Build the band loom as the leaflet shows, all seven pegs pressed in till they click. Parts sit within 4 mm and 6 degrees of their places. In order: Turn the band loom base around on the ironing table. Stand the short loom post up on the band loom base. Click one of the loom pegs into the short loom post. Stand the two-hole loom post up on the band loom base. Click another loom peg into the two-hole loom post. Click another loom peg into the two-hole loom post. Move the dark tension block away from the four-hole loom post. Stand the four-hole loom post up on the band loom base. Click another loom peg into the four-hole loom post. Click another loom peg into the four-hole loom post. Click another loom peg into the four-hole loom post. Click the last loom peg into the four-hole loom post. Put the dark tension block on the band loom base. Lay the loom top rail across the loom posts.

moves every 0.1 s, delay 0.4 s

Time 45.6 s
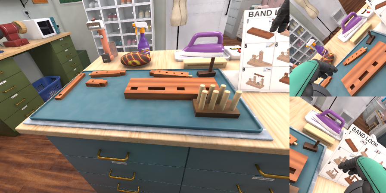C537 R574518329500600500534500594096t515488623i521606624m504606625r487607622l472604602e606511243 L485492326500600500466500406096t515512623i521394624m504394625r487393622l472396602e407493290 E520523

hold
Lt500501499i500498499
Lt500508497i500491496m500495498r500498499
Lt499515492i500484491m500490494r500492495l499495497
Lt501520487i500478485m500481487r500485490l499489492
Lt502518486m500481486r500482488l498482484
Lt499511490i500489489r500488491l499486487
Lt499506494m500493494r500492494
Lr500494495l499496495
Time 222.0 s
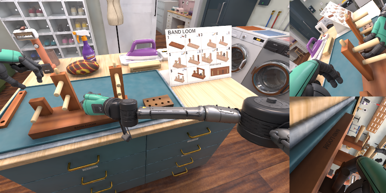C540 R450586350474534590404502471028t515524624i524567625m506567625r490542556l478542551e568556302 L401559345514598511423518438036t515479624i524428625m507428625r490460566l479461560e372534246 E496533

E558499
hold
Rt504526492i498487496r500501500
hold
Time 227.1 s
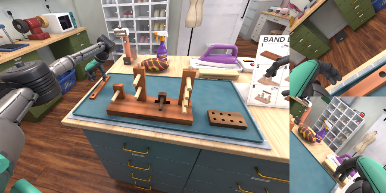C539 R594554332493591541483459589050t515514625i524579625m506579625r490540566l479539559e621539211 L429588407500600500599500483050t515486624i524421625m507421625r490460566l479461560e425539322 E525533

L500507500
L501503499
L503500499
L506499499
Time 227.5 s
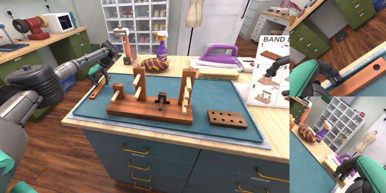C539 R594554332493591541483459589050t515514625i524579625m506579625r490540566l479539559e621539211 L431594407500600500599501484050t515486624i524421625m507421625r490460566l479461560e426541322 E525533

L509500499
L511500498
L510500498
hold
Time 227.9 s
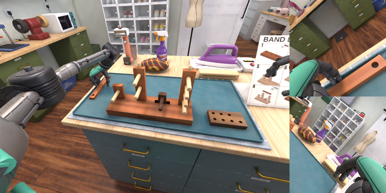C539 R594554332493591541483459589050t515514625i524579625m506579625r490540566l479539559e621539211 L432596407500600500599500484050t515486624i524421625m507421625r490460566l479461560e427542322 E525533

L499500500
L495499501
L492499501
hold
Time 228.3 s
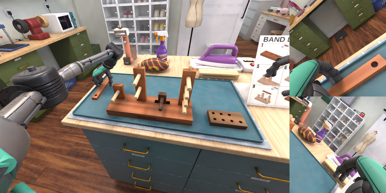C539 R594554332493591541483459589050t515514625i524579625m506579625r490540566l479539559e621539211 L436596406500600500599501484050t515486624i524421625m507420625r490460566l479461560e428543323 E525533

hold
hold
L500500500
Lt500496500i500503500m500503500
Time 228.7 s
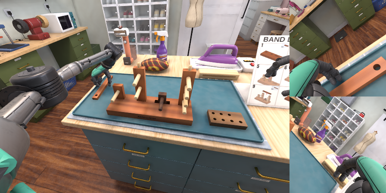C539 R594554332493591541483459589050t515514625i524579625m506579625r490540566l479539559e621539211 L434596407500600500599500484050t515486624i524421625m507421625r490460566l479461560e428542322 E525533

L499502500t500493500i500505500m500505500
L499504500499500500500i500505500m500505500
L499504501t500495500i500505500m500505500
L499504501500499499500t500496500i500505500m500505500
Lt500496500i500505500m500505500
L499500499500500500500t500496500i500505500m500505500
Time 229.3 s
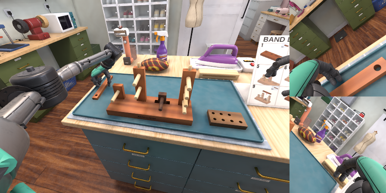C539 R594554332493591541483459589050t515514625i524579625m506579625r490540566l479539559e621539211 L434596407500600500599500484045t515483624i524423626m507423625r490460566l479461560e427543322 E525533

Lt500496500i500506500m500505500
L499500500t500495500i500506500m500505500
Lt500495500i500506500m500506500
Lt500499500i500501500m500501500
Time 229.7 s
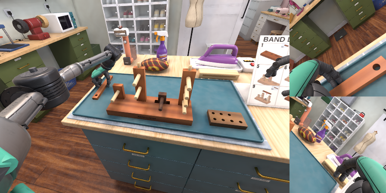C539 R594554332493591541483459589050t515514625i524579625m506579625r490540566l479539559e621539211 L434598407500600500599499485033t515477625i524429626m507429625r490460566l479461560e429543323 E525533

Lt501489497i499505498m500505498r500500499l500500499
Lt502479494i498510497m499509496r500500497l500500497
L500498500t502473490i498513495m499512494l501500497
L500495500t502474491r500500497
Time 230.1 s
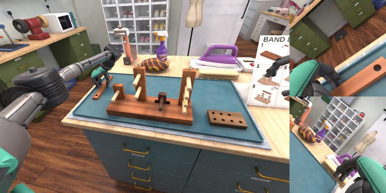C539 R594554332493591541483459589050t515514625i524579625m506579625r490540566l479539559e621539211 L433598407500600500599500484025t515474625i524435626m507434626r490460566l479461560e428543323 E525533

L501490499500501500500t502474491i498514496m499513495r500500497l501499497
L504485497500502500500e494491500
L512478494500506500500r500500497
L521473490500512500500r500500497l500500498
L530469486500517500500
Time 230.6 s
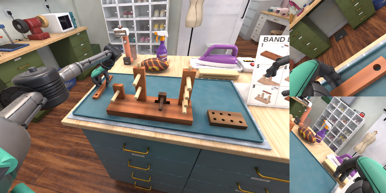C539 R594554332493591541483459590050t515514625i524579625m506579625r490540566l479539559e621539211 L434597407500600500599500484022t515472624i523435625m506435625r490460563l479461557e428543323 E525533

L537467482499521499500r500499497l500500498
L541466480499524499500
L543466479500525499500e491488497
L544466479500525500500r499499499l500499499e495487498
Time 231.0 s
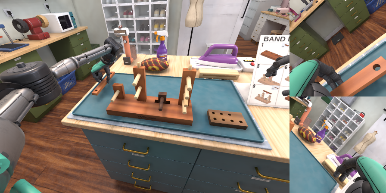C539 R594554332493591540483459590050t515514625i524579625m506579625r490540566l479539559e621539211 L439588404500600500597500474022t515472624i523435626m505435625r490460560l479460554e423539321 E525533

L543467480499525500500e499488499
L543467480499525499500
L542467480500525499500m500512495r500499499l500499499
L541468480500525499500
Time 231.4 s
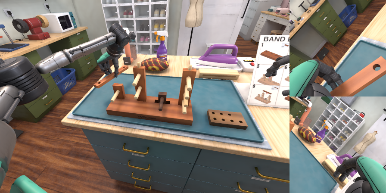C539 R594554332493591541483459589050t515514625i524579625m506579625r490540566l479539559e621539211 L456573396500600500582500443022t515472624i523435626m505435625r490459557l479460552e418534319 E525533

L541466479500525499500
L541467476500524500500e511487503
L541469473499524500500e510487502
L541475470499524499500e510489502
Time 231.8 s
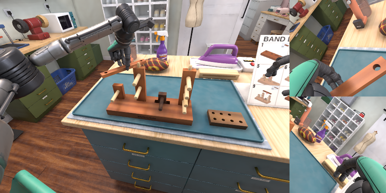C539 R594554332493591541483459589050t515514625i524579625m506579625r490540566l479539559e621539211 L475559387500600500555500417022t515472624i523435626m505435625r490458557l478459552e418530320 E525533

L540481468500524499500
L536489469500522499500
L531495473500520499500
L522500480500515500500
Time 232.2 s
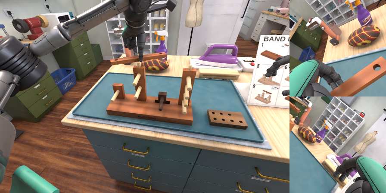C539 R594554332493591540483459590050t515514625i524579625m506579625r490540566l479539559e621539211 L493545377500600500521500402022t515472624i523435626m506435625r490458556l478458551e423525321 E525533

L514501486500509500500
L507501493499504499500
L502501497499502499500
hold
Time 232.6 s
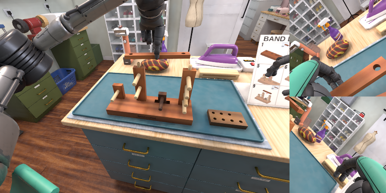C539 R594554332493591541483459589050t515514625i524579625m506579625r490540566l479539559e621539211 L509540363500600500487500401022t515472624i523435626m506435625r490458556l478458551e427523322 E525533

hold
hold
hold
L500500501501500500500
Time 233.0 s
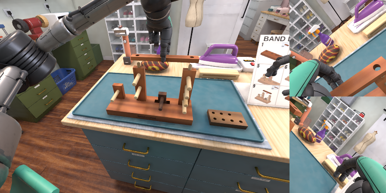C539 R594554332493591541483459589050t515514625i524579625m506579625r490540566l479539559e621539211 L513540359501600499478499402022t515472624i523435626m506435625r490458556l478458551e428524322 E525533

L500502502502501500500
L500503502t501474491r500499500
L500502501501500499500
L500503500
L500504500
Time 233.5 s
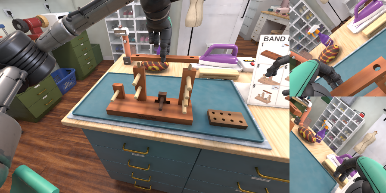C539 R594554332493591541483459589050t515514625i524579625m506579625r490540566l479539559e621539211 L513540360501600500478500402022t515472624i523435626m506435625r490458556l478458551e427524322 E525533

L500505500
L500505500
L500505500
L500504499
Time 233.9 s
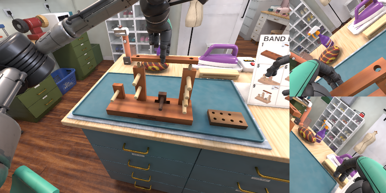C539 R594554332493591541483459589050t515514625i524579625m506579625r490540566l479539559e621539211 L513542360502600501477502403022t514472624i523435626m506435625r490457556l478458551e427525322 E525533

L500504499
L500505500
L500505501
L500504501
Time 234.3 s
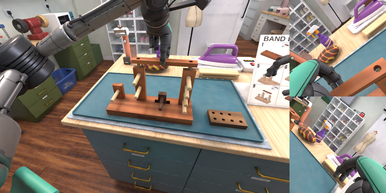C539 R594554332493591541483459589050t515514625i524579625m506579625r490540566l479539559e621539211 L513544360502600501477502403022t514472624i523435626m506435625r490457556l478458551e426526322 E525533

L500504501
L500505501
L500504500
L500502500
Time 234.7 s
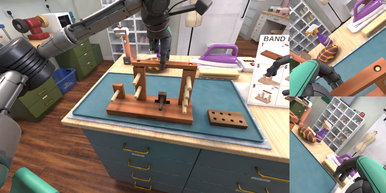C539 R594554332493591541483459589050t515514625i524579625m506579625r490540566l479539559e621539211 L513546360502600501477502403022t514472624i523435626m506435625r490457556l478458551e426527322 E525533

L500502500
hold
hold
L500502500500499500500
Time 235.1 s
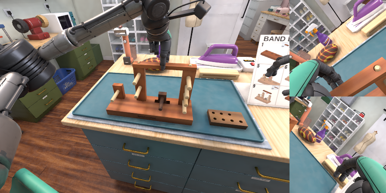C539 R594554332493591541483459589050t515514625i524579625m506579625r490540566l479539559e621539211 L513548361502600501477502403022t514472624i523435626m506435625r490457556l478458551e426527322 E525533

L501502499
L501501499500499500500
L501501499500499500500
hold
R500499500
L500501500
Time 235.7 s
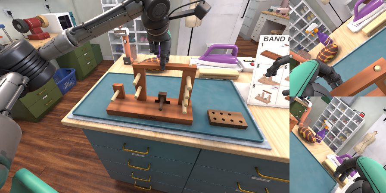C539 R594554332493591541483459589050t515514625i524579625m506579625r490540566l479539559e621539211 L513548361502600502478502402022t514472624i523435626m506435625r490457556l478458551e426528322 E525533

hold
Lt502480494i499511497m500509497
Lt501493499i500504499m500503499
L500500500t500501500i500499500m500499500
Lt500501500i500499500m500499500
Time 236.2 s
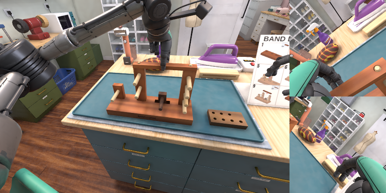C539 R594553332493591541483459589050t515514625i524579625m506579625r490540566l479539559e621539211 L513548361502600502479502402022t514472624i523435626m506435625r490457556l478458551e426527322 E525533

Lt500501500i500498500m500498500
L500497500t500502500i500498500m500498500e499495499
L500492499t500505500i500494500m500495500r500501501l500501501
L498486497t501509500i500490500m500491500r500500503
L494484494t501507500i500492500r500502506l501502505
L487481488501500500500t501504500r500501504l501501504
L480482481r500502506l501502504
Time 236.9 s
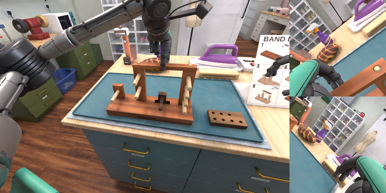C539 R594554332493591541483459589050t515514625i524579625m506579625r490540566l479539559e621539211 L513547361502600502479502402028t514476625i523432626m506432626r490457556l478458551e426527322 E525533

L472485474r500501505l500501504
L467488470r500502503l500500504
L468491470r500500502
L471493473
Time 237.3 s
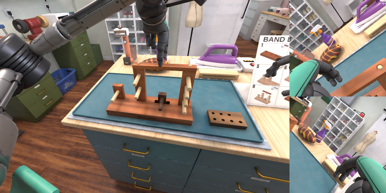C539 R594554332493591540483459590050t515514625i524579625m506579625r490540566l479539559e621539211 L509541357502600503479503402044t515483625i523424626m506424626r490459561l479460555e424524321 E525533

L479495481
L487497488e487496492
L493499494e493497495
L497499497
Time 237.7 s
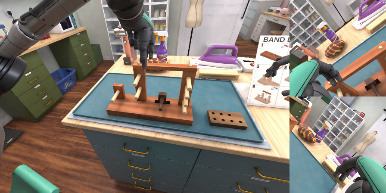C539 R594554332493591541483459589050t515514625i524579625m506579625r490540566l479539559e621539211 L496536345502600503479504402045t515483625i523424626m506424626r490460565l478461559e413524316 E525533

hold
hold
hold
hold
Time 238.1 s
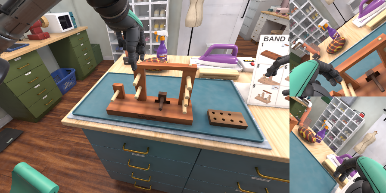C539 R594553332493591541483459589050t515514625i524579625m506579625r490540566l479539559e621539211 L491534340502600503479503402045t515483625i523424626m506424626r490460566l478461559e406523312 E525533

hold
hold
hold
hold
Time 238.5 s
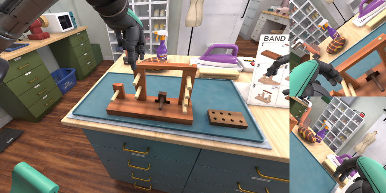C539 R594553332493591541483459589050t515514625i524579625m506579625r490540566l479539559e621539211 L491534339502600503479503402045t515483625i523424626m506424626r490460566l478461559e406523312 E525533

hold
hold
hold
hold
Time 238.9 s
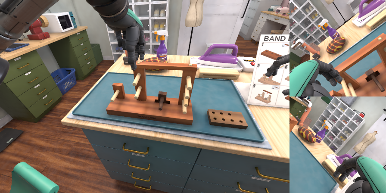C539 R594553332493591541483459589050t515514625i524579625m506579625r490540566l479539559e621539211 L491534339502600502479503402045t515483625i523424626m506424626r490460566l478461559e406523312 E525533

done
